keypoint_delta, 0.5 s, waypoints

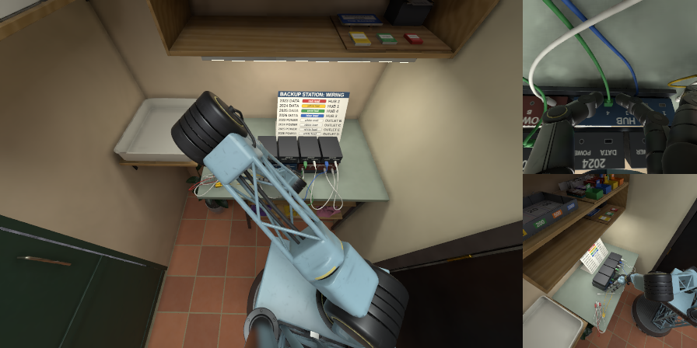R 122 856 567, -3 73 68, -100 -3 -1, 21, tips 0 -24 176, 30 123 159, 0 20 178, -30 124 157. Base. Camera 898, 0 83 55, 100 0 0

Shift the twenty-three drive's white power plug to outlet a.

R501490494503500499494500499t500500500i500503497m500504501r500501500 B500500500
